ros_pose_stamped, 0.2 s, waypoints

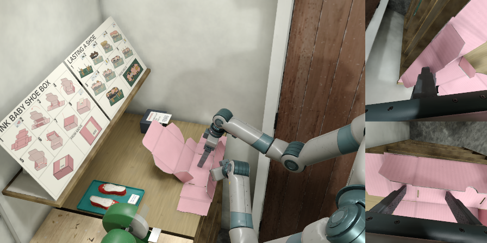R 760 -256 898, 32 9 -94, -27 96 0, 110. L 645 -160 942, 59 -40 -70, 56 83 0, 0. Base. Camera 103 865 2159, 44 -64 -63, -84 -54 -4
right_pose: {position: {x: 0.7598, y: -0.2564, z: 0.8978}, orientation: {x: -0.136, y: 0.976, z: 0.024, w: 0.168}}
right_gripper: {position: 0.1097}
left_pose: {position: {x: 0.6449, y: -0.1604, z: 0.9423}, orientation: {x: 0.272, y: 0.881, z: -0.114, w: 0.371}}
left_gripper: {position: 0.0000}
base: {forward: 0.0000, left: 0.0000, turn_left: 0.000}

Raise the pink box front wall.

right_pose: {position: {x: 0.7579, y: -0.2553, z: 0.8807}, orientation: {x: -0.137, y: 0.977, z: 0.025, w: 0.162}}
right_gripper: {position: 0.1100}
left_pose: {position: {x: 0.6704, y: -0.1533, z: 0.9199}, orientation: {x: 0.331, y: 0.876, z: -0.121, w: 0.328}}
base: {forward: 0.0000, left: 0.0001, turn_left: 0.000}
